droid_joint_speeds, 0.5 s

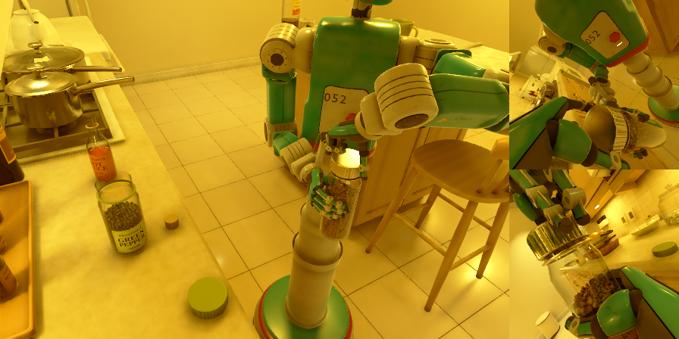R joints -10 2 -24 125 23 -24 61, 314 37 87, 34 94 -4, 94 -34 6, 40, tips 11 2 82, 14 54 83, 4 50 85, -8 52 81, -17 56 72. L joints 99 25 -82 81 130 -93 -77, 310 22 162, 0 0 -100, 74 67 0, 63, tips 11 9 81, 15 -68 83, 4 -70 83, -6 -26 42, -14 -26 37. Torso joints 401. Camera 777 2 463, -78 -22 -59, -29 96 2

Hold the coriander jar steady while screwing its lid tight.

[0.00, 0.00, 0.00, 0.00, 0.00, 0.00, 0.00, 0.60, 0.000, 0.000, 0.000, 0.000, 0.000, 0.000, 0.000, 0.000, 0.000, 0.000, 0.000, 0.000, 0.000, 0.000, 0.000, 0.04, -0.02, 0.03, -0.03, 0.03, -0.05, 0.03, 0.00, 0.000, 0.000, 0.000, 0.000, 0.000, 0.000, 0.000, 0.000, 0.000, 0.000, 0.000, 0.000, 0.000, 0.000, 0.002, 0.000]
